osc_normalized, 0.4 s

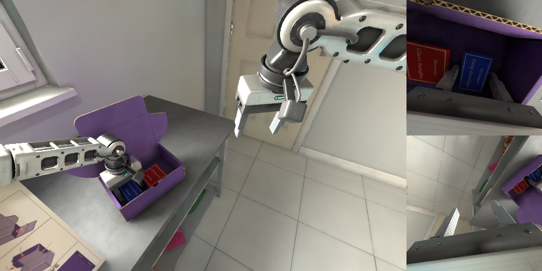R 403 -175 327, 21 0 -98, 0 100 0, 70. L 512 182 17, 0 0 -100, -59 81 0, 66. Base. Head -9 40. Camera 124 -13 561, 76 -12 -64, -16 -99 0

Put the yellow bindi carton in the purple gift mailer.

[0.000, 0.000, 0.000, 0.000, 0.000, 0.000, -0.28, 0.000, -0.002, 0.399, 0.000, 0.000, 0.000, -0.20, 0.000, 0.000, 0.000, 0.000, 0.000]
